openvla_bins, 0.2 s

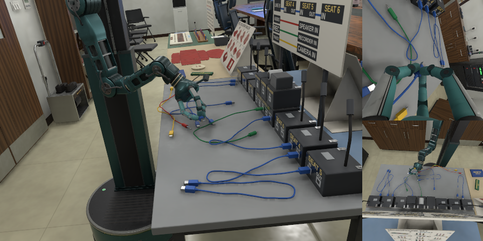R 66 -22 1003, 41 78 -47, -70 -5 -71, 5, tips 0 -15 151, 1 1 145, -13 8 152. Base. Camera 508, -10 -90 -43

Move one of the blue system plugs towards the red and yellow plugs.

107 152 116 131 145 136 0 128 128 128 128 128 128 128 128 128 128 128 128
